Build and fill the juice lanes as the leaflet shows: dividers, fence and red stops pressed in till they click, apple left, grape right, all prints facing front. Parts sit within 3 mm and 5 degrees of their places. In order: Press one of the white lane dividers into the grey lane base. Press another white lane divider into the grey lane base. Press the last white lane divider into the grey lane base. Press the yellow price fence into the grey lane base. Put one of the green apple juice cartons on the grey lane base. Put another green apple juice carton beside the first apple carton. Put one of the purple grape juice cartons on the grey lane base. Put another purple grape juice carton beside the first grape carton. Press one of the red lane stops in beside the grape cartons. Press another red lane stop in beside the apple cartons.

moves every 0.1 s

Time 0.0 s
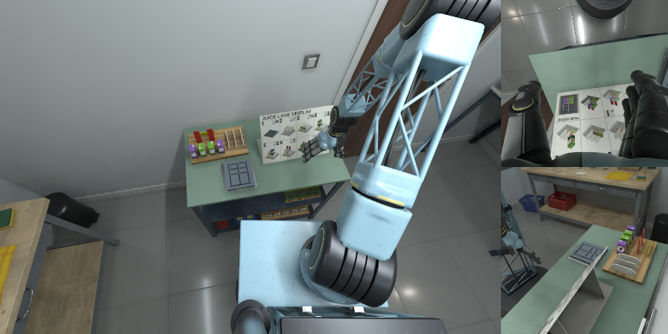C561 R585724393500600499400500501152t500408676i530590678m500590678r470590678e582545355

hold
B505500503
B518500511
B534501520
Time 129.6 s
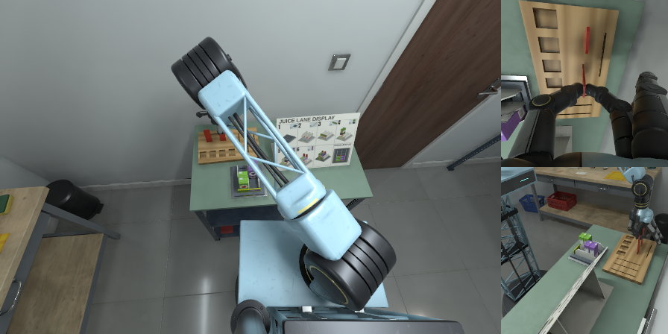C561 R455728438499599510489490599000t500488675i530603673m500508677r470605672e471576351

R501491500r500492504
R501483499e500489494
R505480496e502484493
R511484492499500500500r500496502e505483494
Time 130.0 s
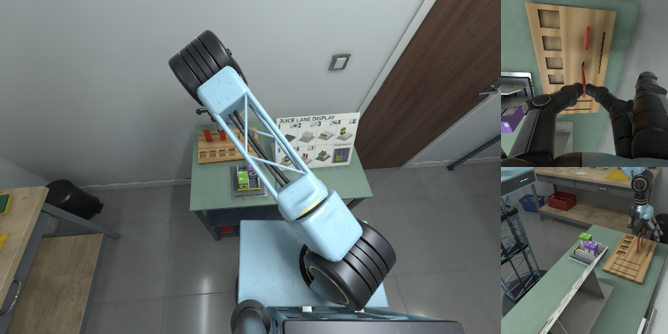C561 R456722438499599510489490599000t500488675i530603673m500508677r470598675e471572350

R525489483498500500500e511477496
R538493473497501500500e517472497
R548495463497501500500e522469498
R551498459496501500500
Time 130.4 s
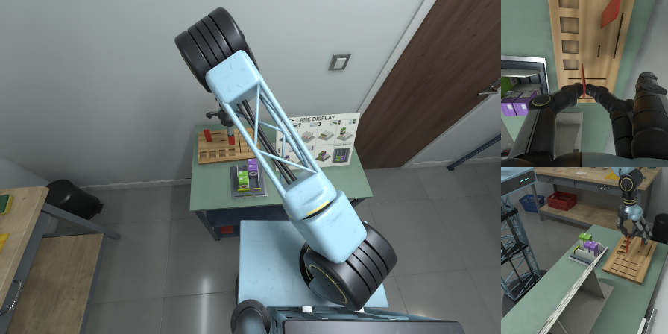C561 R472719426499600507490493599000t500488674i530603673m500508677r470595677e477561348

R551501456495502499500
R549503456495502499500
R545505456496502499500
R538507459496501500500
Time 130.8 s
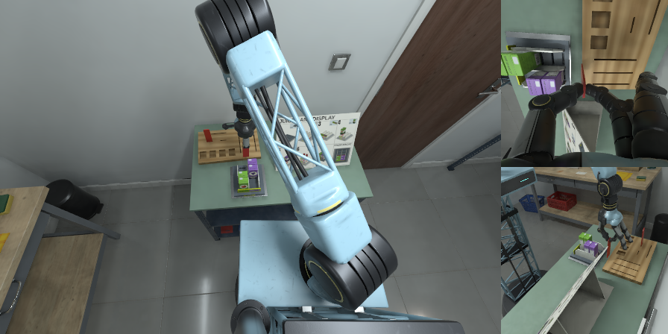C561 R491720408499600502493498600000t500488674i530603673m500508677r470595677e488551349

R526508467
R515507476
R506504487499500499500
R502502495
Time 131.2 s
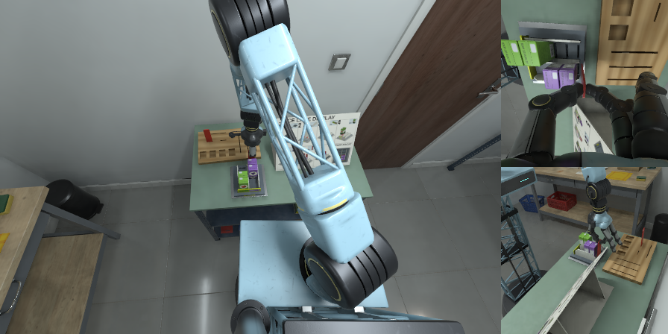C561 R497722399500600500493500600000t500488674i530603673m500508677r470595677e494548350

hold
hold
hold
R501501496498500500500
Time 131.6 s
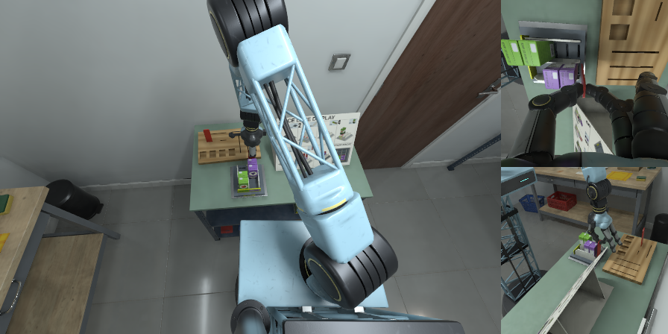C561 R497723399500600500493500600000t500488674i530603673m500508677r470595677e494548350

R502502493
R502502489498500500500
R501501486
R501500484
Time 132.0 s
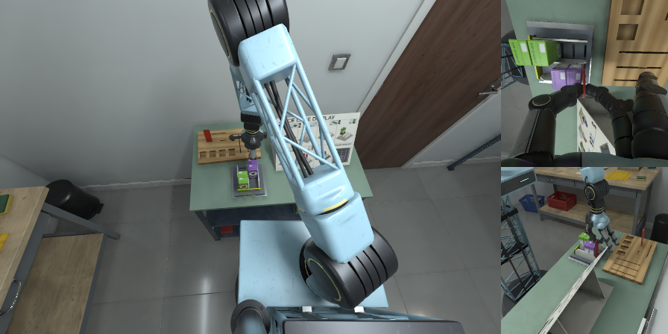C561 R497723394500600498493502600000t500488675i530603673m500508677r470595677e494548350

R501500484
R502499483
R502500483
R502500483
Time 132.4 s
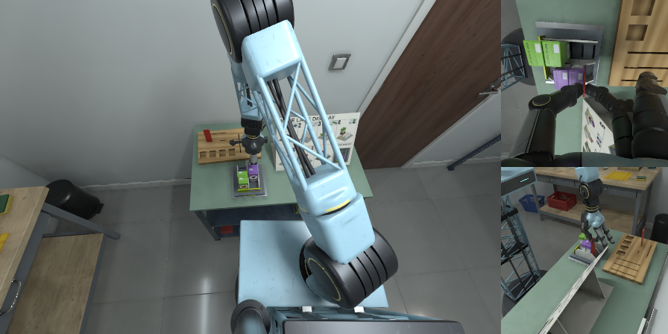C561 R498723388500600498493502600000t500488675i530603673m500508677r470595677e495545349

R501500483
R501499483
R501499484
R502500486
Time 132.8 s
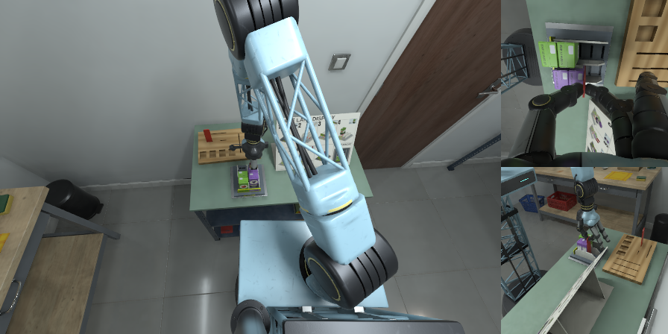C561 R498723381500600498493502600000t500488675i530603673m500508677r470595677e497543348

R502500487
R501500489
R501500491499500500500
R500500495
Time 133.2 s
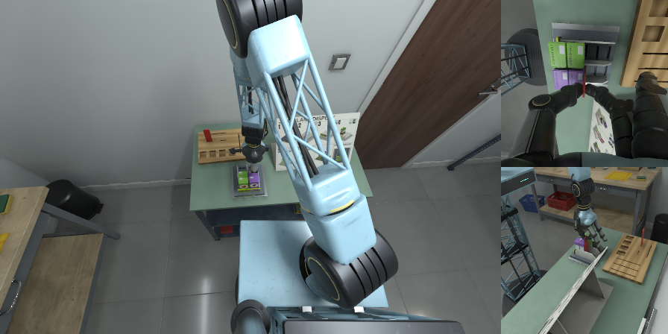C561 R499723377500600498493502600000t500488675i530603673m500508677r470595677e498542348

hold
R500500500502500500500
R500500500505500500500
hold
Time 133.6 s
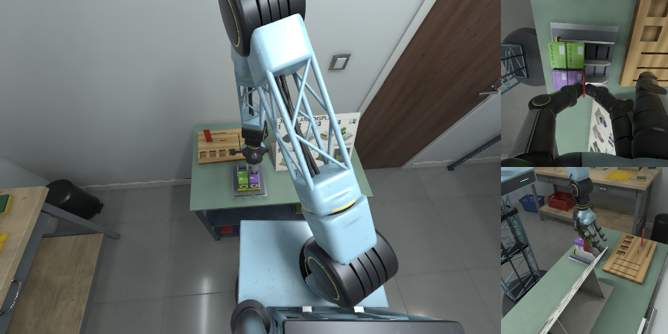C561 R499723377500600502493498600000t500488675i530603673m500508677r470595677e499542348

hold
R500499501
hold
hold
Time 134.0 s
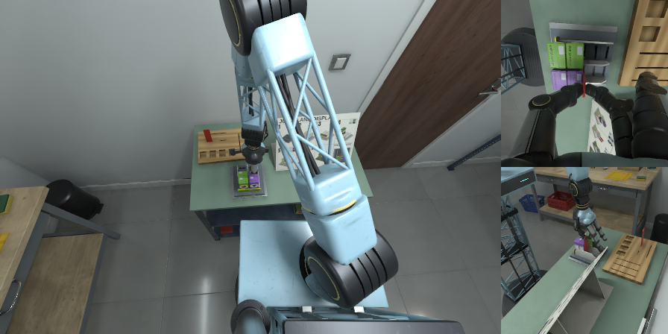C561 R498723377500600502493498600000t500488674i530603673m500508677r470595677e499541347

R501500500500500501500
R500500501
R501501501500500501500
R499502500
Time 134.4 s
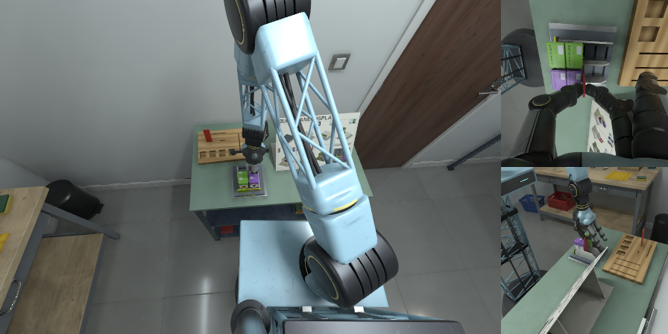C561 R499723378499600502493498600000t500488674i530603673m500508677r470595677e501541348

R500504500
R500505500
R501506500
R500507500
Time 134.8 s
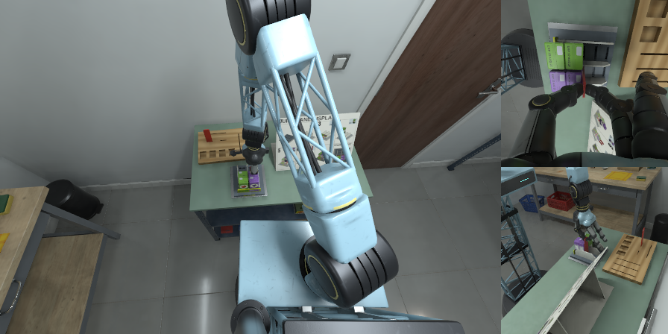C561 R498725378499600502493498600000t500488674i530603673m500508677r470595677e501543350

R500507500
R500507500
R500507500
R500509499
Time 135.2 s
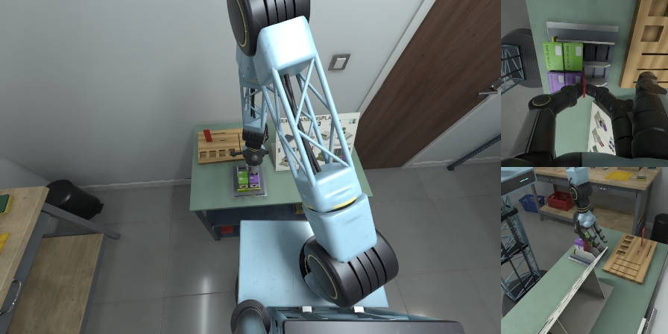C561 R498727378499600502493498600000t500488674i530603673m500508677r470595677e502545352

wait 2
R499506500t500519490i500504497m500468482
R499504500t500507497i500502499m500488495
R499503500t500499500i500501500m500499500
Rm500501500
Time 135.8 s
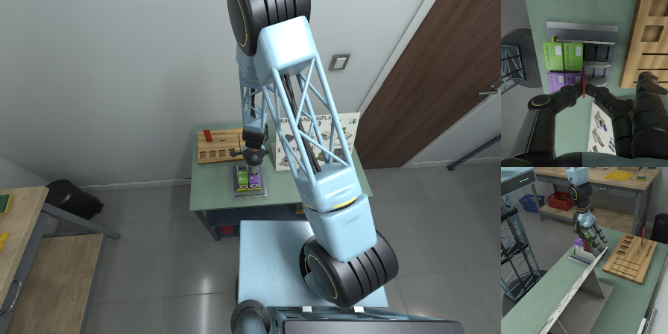C561 R499727378499600502493498600000t500487674i530603674m500509677r470595677e502544352

R500502500
R500500500t500499500i500499500m500500499
Rt500497500i500504498m500504500r500505497
Rt500493500i500510493m500508500r500514493
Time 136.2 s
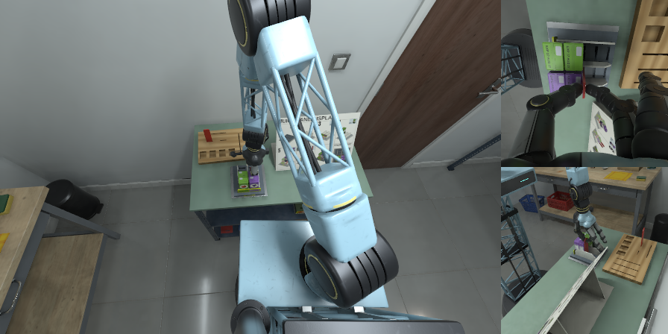C561 R499727378499600502493498600003t500485675i530602673m500511677r470595676e502545352

Rt500492501i500515490m500508501r500519489
Rt500494501i500516488m500505501r500519488
Rt500498501i500512491r500514490
R500496500i500507494r500512491
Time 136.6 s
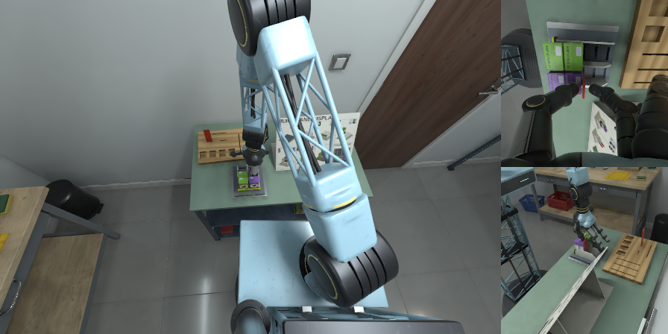C561 R499727378499600502493498600016t500479675i530618663m500518678r470614665e502545352

R500488500i500505496
R498482501i500503497r500505496
R495482503i500502498
R487485511i500502498e480493483
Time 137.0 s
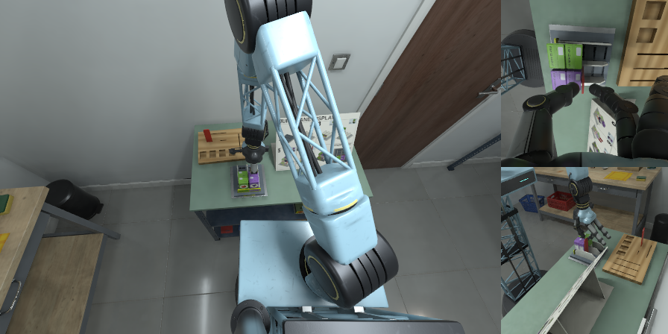C561 R498721378499600502493498600016t500479676i530622660m500518678r470624658e501540347

R474487521i500504496e469499482
R463489531501499500500r500501499e462505481
R457490537502499500500e461511483
R455492540502499500500e463515486
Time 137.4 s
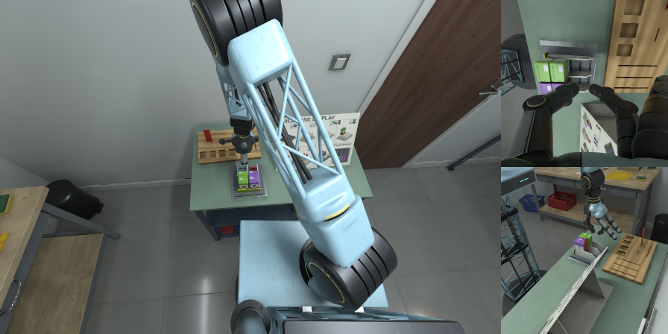C561 R485717390498600503492497600016t500479676i530622659m500518678r470623658e487542340

R454493541502499499500r500502498e466518490
R455496541502499499500i500503497e469521494
R455497542503499500500e472523497
R455498543
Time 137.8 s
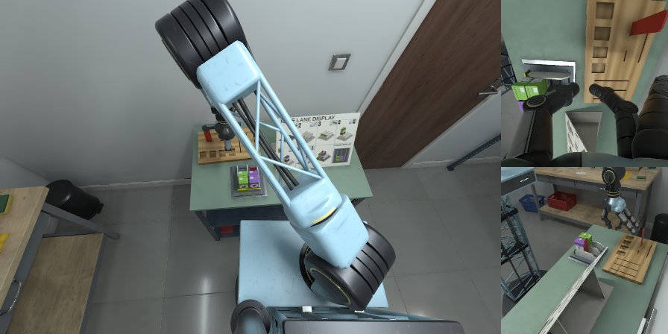C561 R466715406499600505491495599016t500479676i530621660m500518678r470623659e474550337

R455500543503499500500i500505496
R456501543503499500500
R456503542503499501500i500503497
R460504540
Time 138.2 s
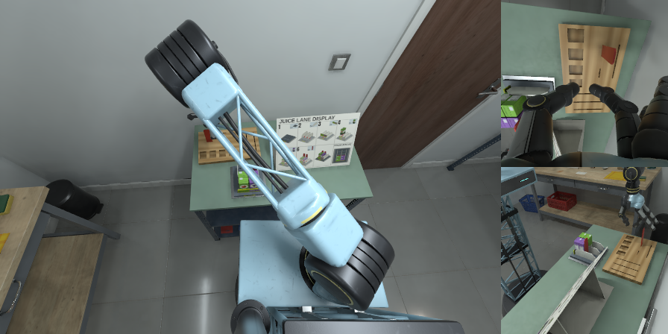C561 R448715424499600507489493599016t500479676i530625657m500518678r470623659e466563339

R466506535502500501500
R474507526
R483508517502500501500
R492507509
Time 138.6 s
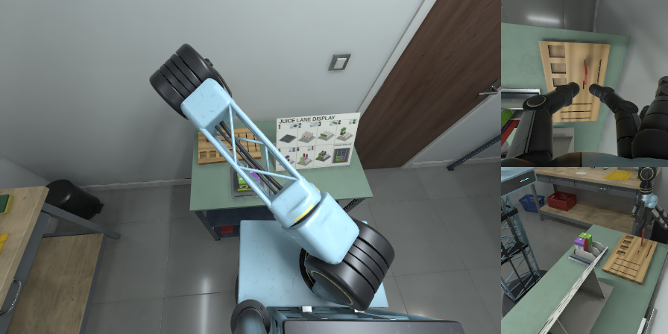C561 R436718435499600509489491599016t500479676i530625657m500518678r470623659e462575343

hold
hold
R501499500
hold
